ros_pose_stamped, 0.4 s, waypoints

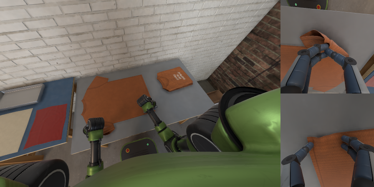R 400 -191 18, 0 0 -100, 0 100 0, 72, tips 0 -45 146, 12 44 147, -12 44 147. L 314 261 93, 11 0 -99, 0 100 0, 0, tips 0 2 141, 12 -6 144, -12 -3 143. Base. Head -15 58. Camera 97 -17 856, 51 -14 -85, -26 -97 0
right_pose: {position: {x: 0.3998, y: -0.1910, z: 0.0180}, orientation: {x: -0.002, y: 1.000, z: 0.002, w: 0.000}}
right_gripper: {position: 0.0725}
right_thumb: {thumb_x: 0.0000, thumb_y: -0.0453, thumb_z: 0.1455}
right_index: {index_x: 0.0115, index_y: 0.0443, index_z: 0.1465}
right_middle: {middle_x: -0.0115, middle_y: 0.0443, middle_z: 0.1468}
left_pose: {position: {x: 0.3139, y: 0.2613, z: 0.0932}, orientation: {x: -0.003, y: 0.998, z: -0.001, w: 0.055}}
left_gripper: {position: 0.0000}
left_thumb: {thumb_x: 0.0000, thumb_y: 0.0016, thumb_z: 0.1409}
left_index: {index_x: 0.0115, index_y: -0.0055, index_z: 0.1444}
left_middle: {middle_x: -0.0115, middle_y: -0.0028, middle_z: 0.1433}
base: {forward: 0.0000, left: 0.0000, turn_left: 0.000}
head: {pan: -0.260, tilt: 1.013}

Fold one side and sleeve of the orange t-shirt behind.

right_pose: {position: {x: 0.3989, y: -0.1866, z: 0.0160}, orientation: {x: -0.002, y: 1.000, z: 0.000, w: 0.001}}
right_gripper: {position: 0.0383}
right_thumb: {thumb_x: 0.0000, thumb_y: -0.0209, thumb_z: 0.1415}
right_index: {index_x: 0.0115, index_y: 0.0254, index_z: 0.1444}
right_middle: {middle_x: -0.0115, middle_y: 0.0256, middle_z: 0.1446}
left_pose: {position: {x: 0.3149, y: 0.2604, z: 0.0926}, orientation: {x: -0.003, y: 0.999, z: 0.000, w: 0.052}}
left_thumb: {thumb_x: 0.0000, thumb_y: -0.0121, thumb_z: 0.1330}
left_index: {index_x: 0.0115, index_y: 0.0077, index_z: 0.1380}
left_middle: {middle_x: -0.0115, middle_y: 0.0081, middle_z: 0.1373}
base: {forward: -0.0004, left: -0.0006, turn_left: 0.000}
